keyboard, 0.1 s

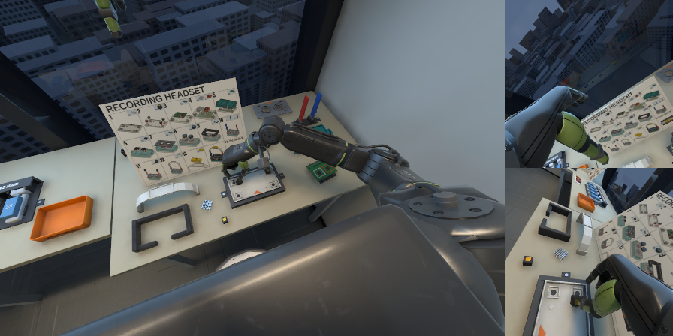R -62 555 316, -6 99 -14, -100 -5 7, 16, tips 15 25 124, 15 68 126, 7 43 74, -10 40 66, -21 39 60. L -229 122 380, 0 100 0, 34 0 -94, 96, tips 15 12 123, 21 -106 124, 4 -106 125, -13 -107 122, -28 -104 102. Base. Head -20 58. Camera 623, 0 85 53, 100 0 0

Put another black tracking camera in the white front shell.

R> d3 w1 k2 e5
